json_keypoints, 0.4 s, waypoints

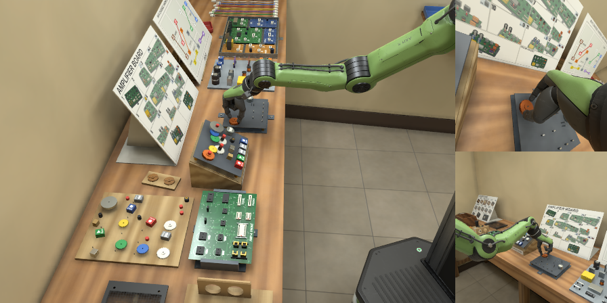R 589 -500 42, 0 0 -100, 53 -85 0, 14, tips 15 27 125, 15 67 125, 6 44 74, -10 40 66. Base. Camera 945 643 894, -21 -74 -64, -96 30 -2
{"arm": {"points": [588.6, -500.5, 161.7, 579.8, -486.1, 41.7, 597.8, -514.4, 41.6], "thumb": [15.1, 26.9, 124.5], "index": [14.8, 67.0, 125.4], "middle": [6.5, 43.8, 73.7], "ring": [-9.9, 40.4, 65.9]}, "base": [0.0, 0.0, 0.000]}

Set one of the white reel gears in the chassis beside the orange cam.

{"arm": {"points": [588.6, -500.5, 169.0, 579.9, -486.5, 49.0, 597.5, -514.4, 49.0], "thumb": [15.5, 27.5, 124.7], "index": [14.5, 66.8, 125.3], "middle": [6.4, 43.9, 74.0], "ring": [-9.9, 40.4, 66.0]}, "base": [0.1, 0.0, 0.000]}
